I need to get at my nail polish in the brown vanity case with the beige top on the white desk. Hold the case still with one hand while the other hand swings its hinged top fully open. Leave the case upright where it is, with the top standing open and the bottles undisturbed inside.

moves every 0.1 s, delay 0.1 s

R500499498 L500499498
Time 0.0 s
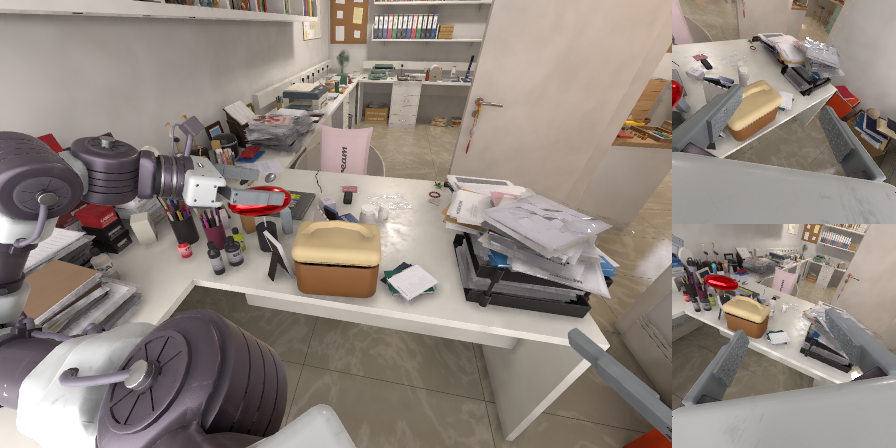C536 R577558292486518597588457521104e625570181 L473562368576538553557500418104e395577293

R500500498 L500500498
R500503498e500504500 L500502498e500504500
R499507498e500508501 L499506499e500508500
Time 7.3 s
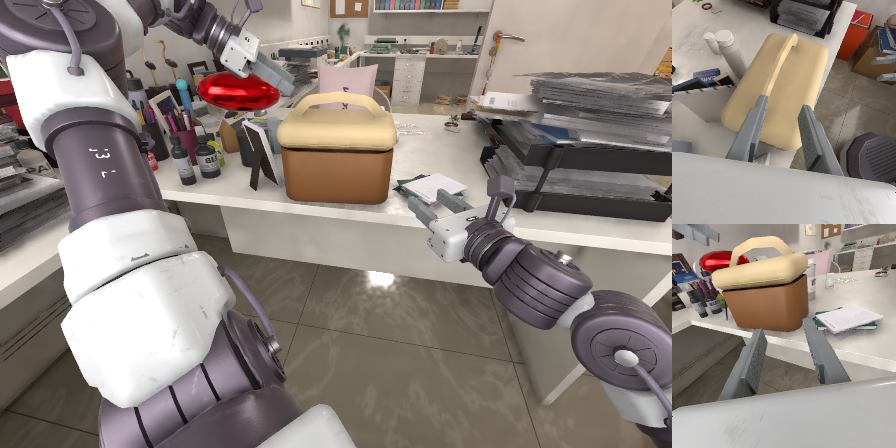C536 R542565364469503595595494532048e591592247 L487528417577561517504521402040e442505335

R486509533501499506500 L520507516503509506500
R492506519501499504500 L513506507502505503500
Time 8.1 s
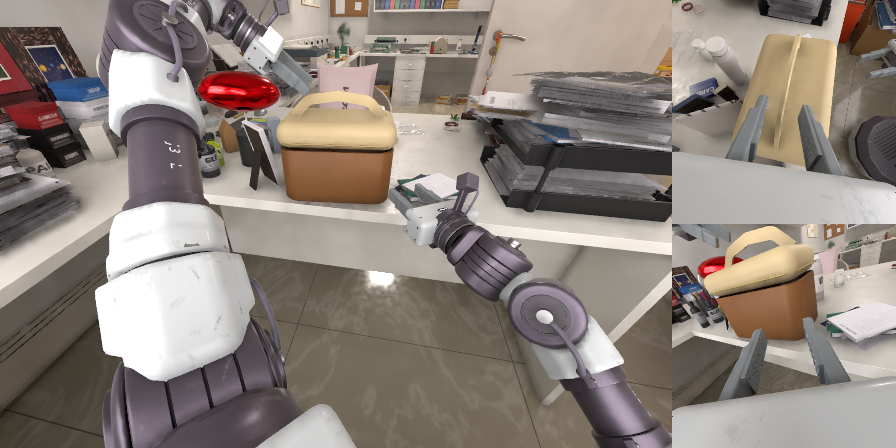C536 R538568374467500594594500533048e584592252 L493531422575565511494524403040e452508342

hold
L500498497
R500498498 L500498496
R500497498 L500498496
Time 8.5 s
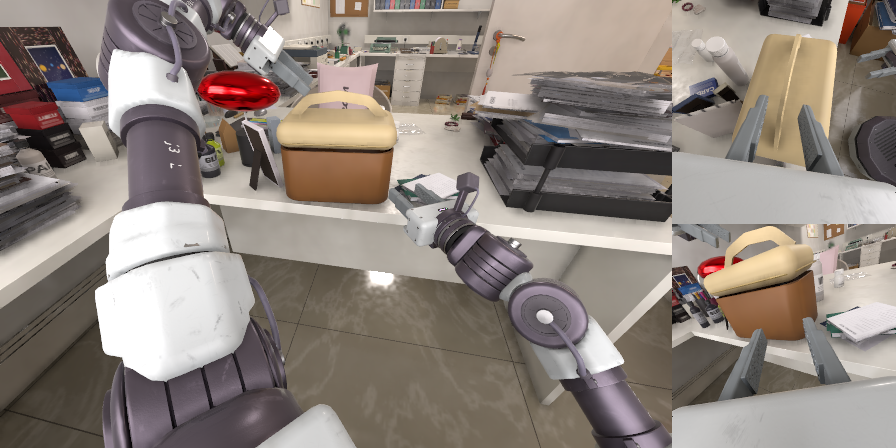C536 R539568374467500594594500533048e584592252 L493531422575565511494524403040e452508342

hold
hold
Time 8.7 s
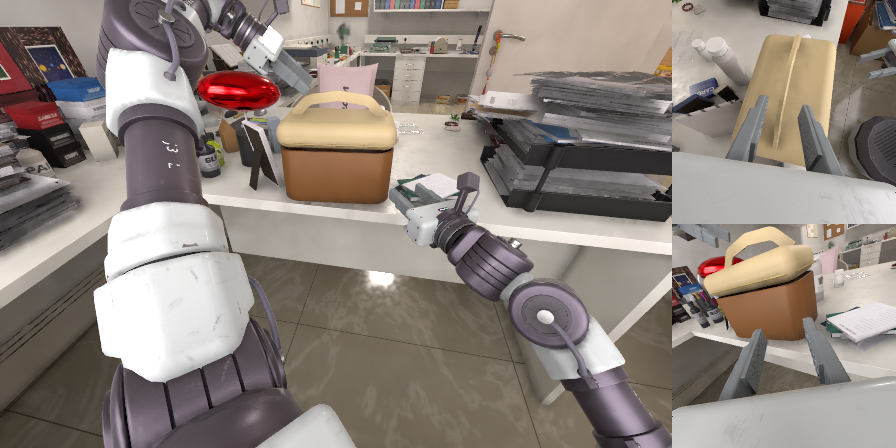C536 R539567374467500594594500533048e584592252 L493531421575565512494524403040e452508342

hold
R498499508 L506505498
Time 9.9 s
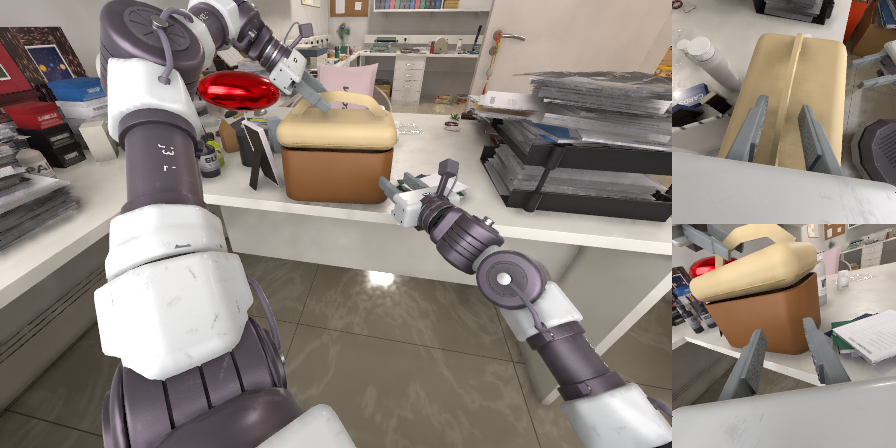C536 R535567386467500594594500533048e577584260 L504540423575565511493524403040e451510343

L499499498
R499499499
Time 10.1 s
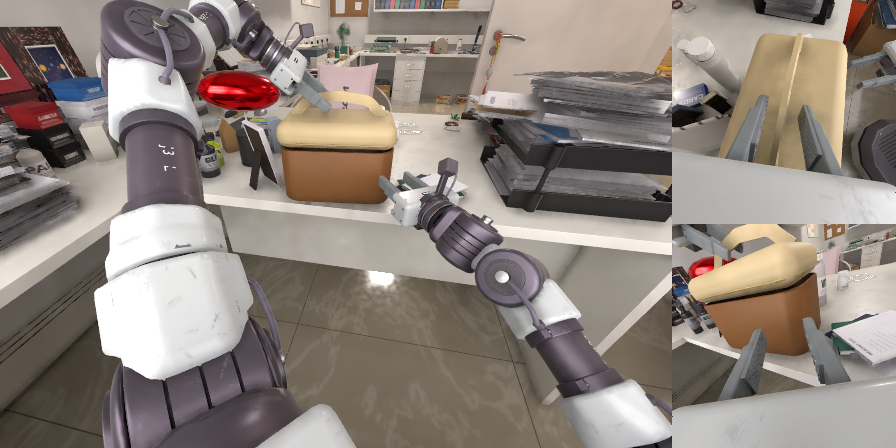C536 R535567387467500594594500533048e577583260 L504540423575565511493524403040e451510343

hold
hold
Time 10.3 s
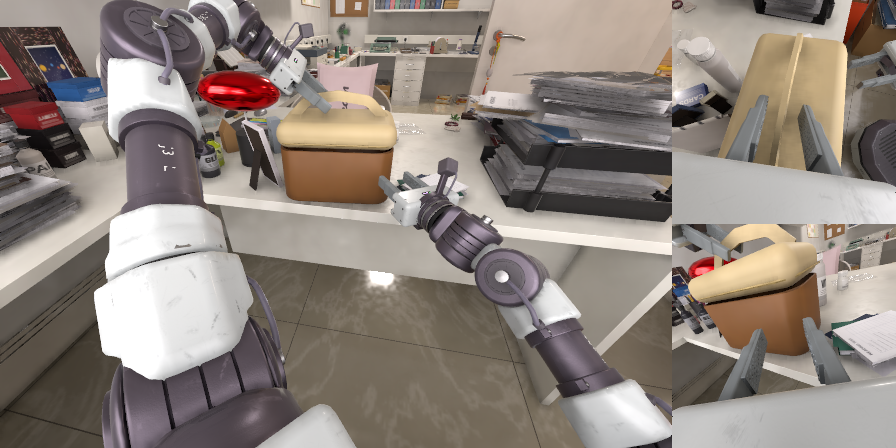C536 R535567387467500594594500533048e577583260 L504540423575565511493524403040e451510343

R500499498
L500499498500500500484
L499499498
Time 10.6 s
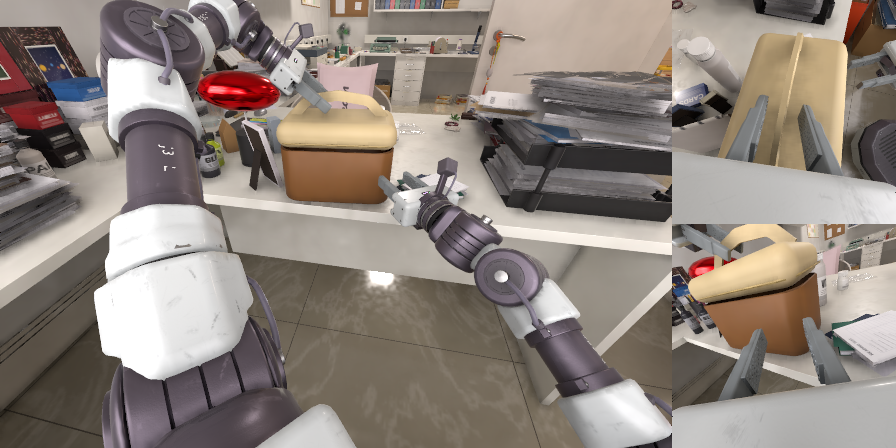C536 R535567387467500594594500533048e577583260 L504540423575565511493524403040e451510343

hold
hold
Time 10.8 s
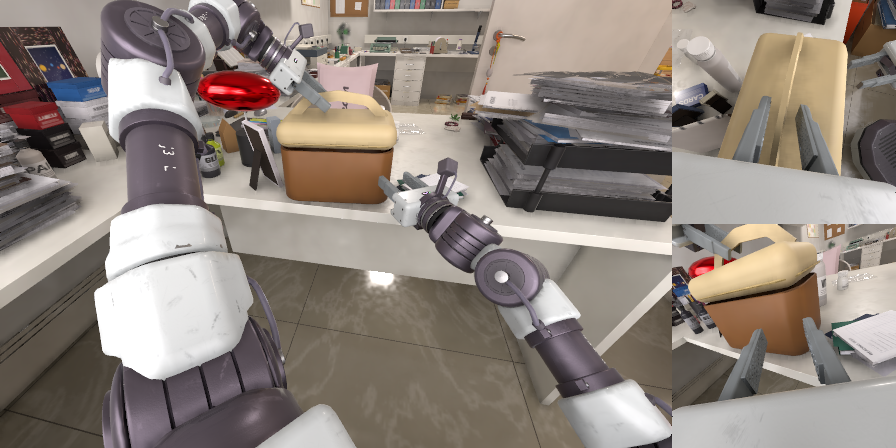C536 R535567387467500594594500533048e577583260 L504540423575565511493524403029e451510343

L499498498501500500484
hold
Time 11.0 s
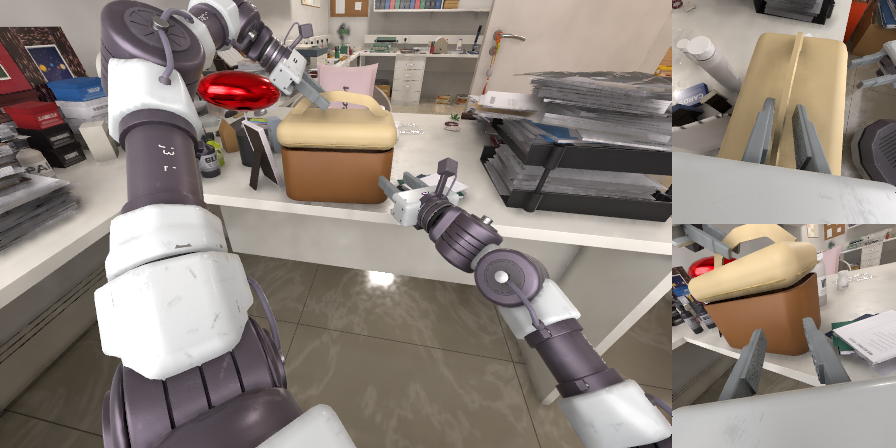C536 R535567387467500594594500533048e577583260 L504540423575565511493524403019e450510343

hold
hold
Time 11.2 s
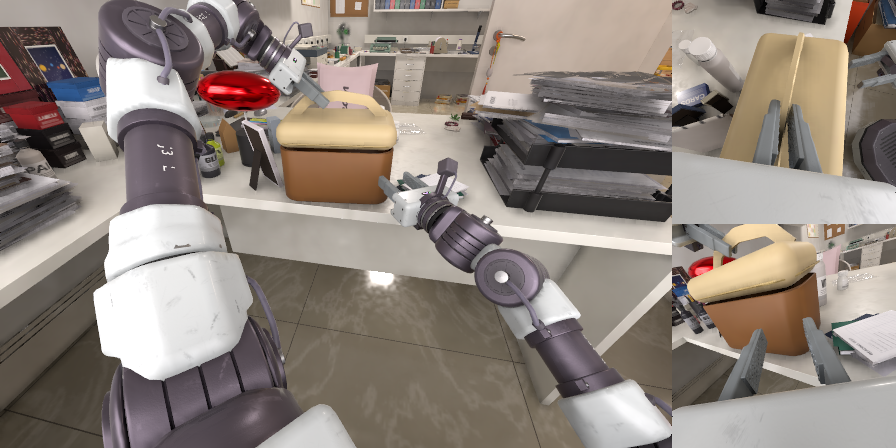C536 R535567387467500594594500533048e577583260 L503540423575565511493524403012e450510342

L500499497500501500500
L501499494500502500497
L502499491500502500497
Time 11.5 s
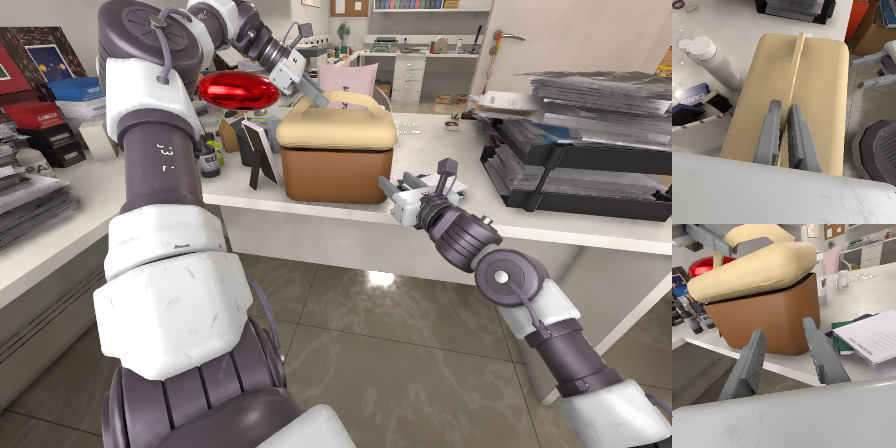C536 R535567387467500594594500533048e577583260 L504540423575565511494524403012e450510342

L503499485500503500505
L504499481500504500500
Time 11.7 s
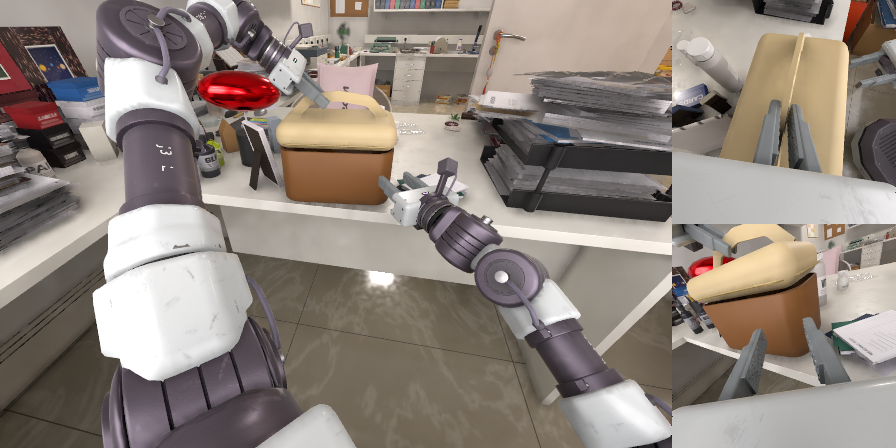C536 R535567387467500594594500533048e577583260 L504540422575565510493524403012e450509342

L504499480500505500500
L504499481500505500500
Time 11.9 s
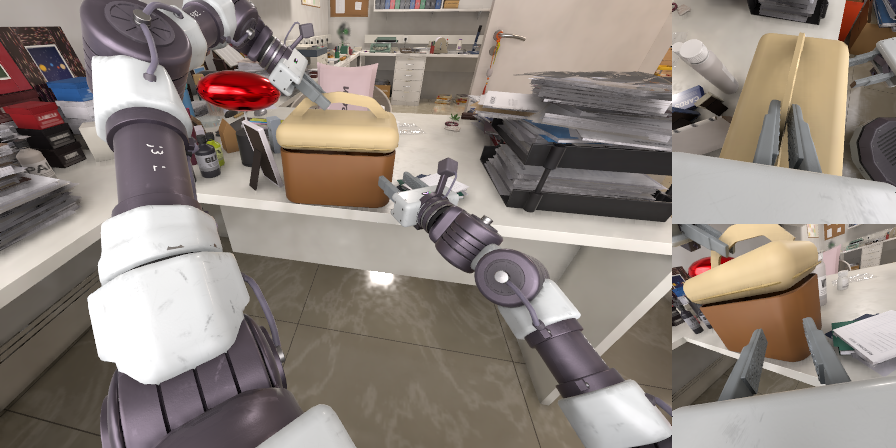C536 R535567387467500594594500533048e577583260 L505540418575565509490524403012e447508340

L503499484
L503499487500502500500
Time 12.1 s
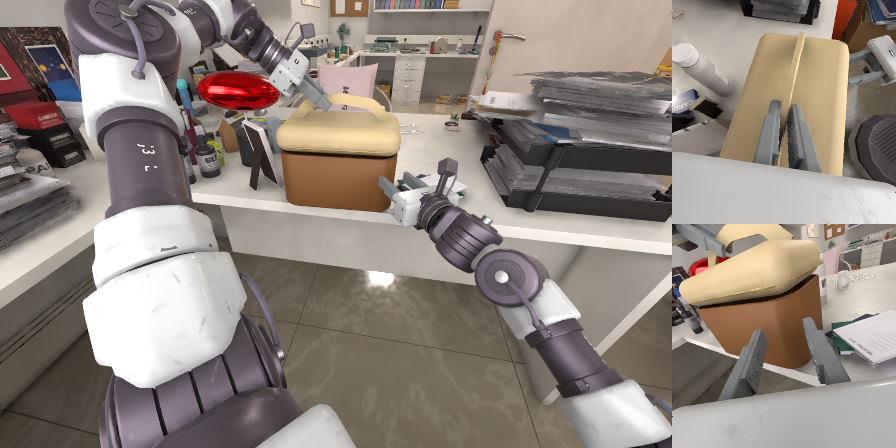C536 R535567387467500594594500533048e577583260 L505540415576565506487524404012e446508339

L501499492500502500500
hold
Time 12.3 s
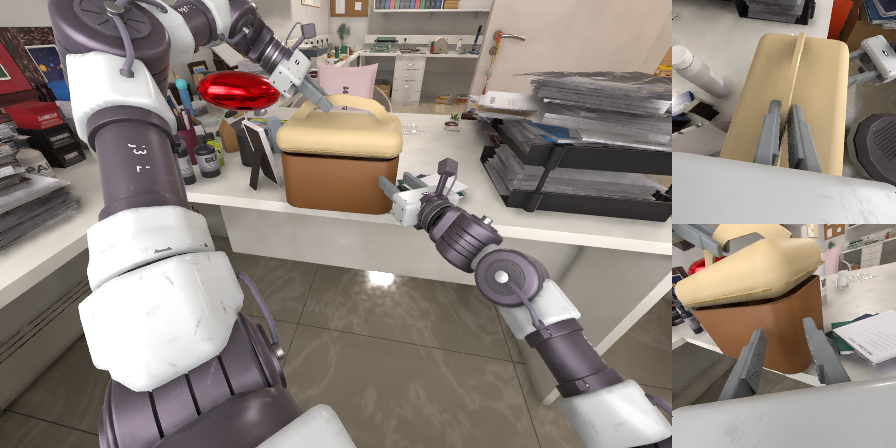C536 R535567387467500594594500533048e577583260 L506540412576565505486524404012e444507338

hold
hold
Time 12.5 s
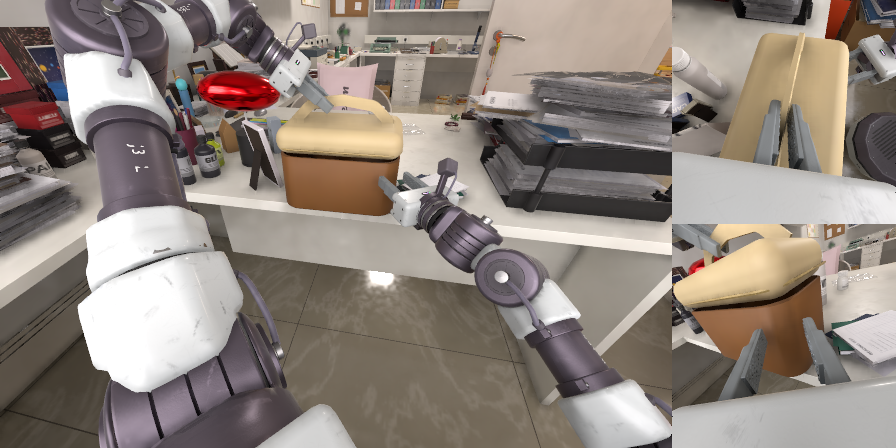C536 R535567387467500594594500533048e577583260 L506540412576565505485524404012e444507338

hold
hold
L499500499
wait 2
R496499503e499490504
R493499506e499482506
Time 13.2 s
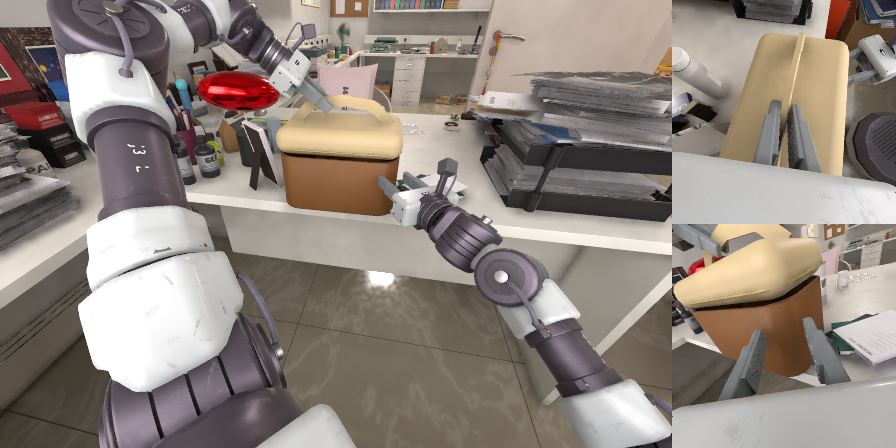C536 R535567387467500594594500533048e577583260 L506540412576565505485524404012e444507338

R493499505e501479506
R496499503e501483504 L500499499
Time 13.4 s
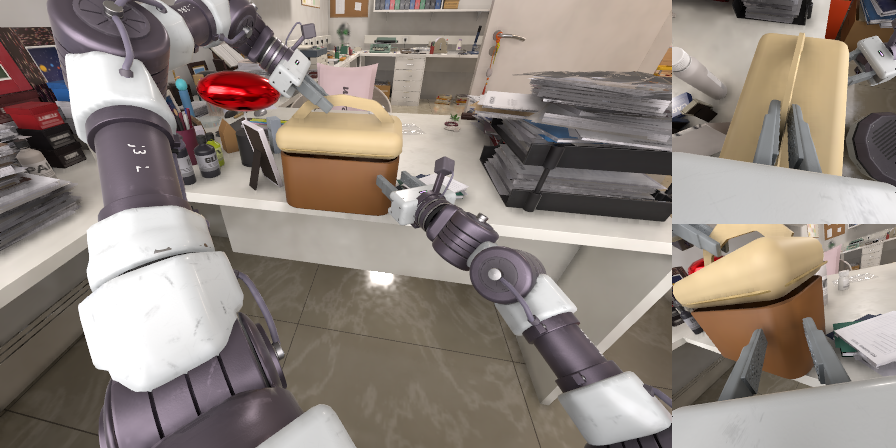C536 R534567388467500594594500533048e577580261 L506540413576565505485524404012e444507338

Re501489502 L500497497501500500500
L499495494503501499500
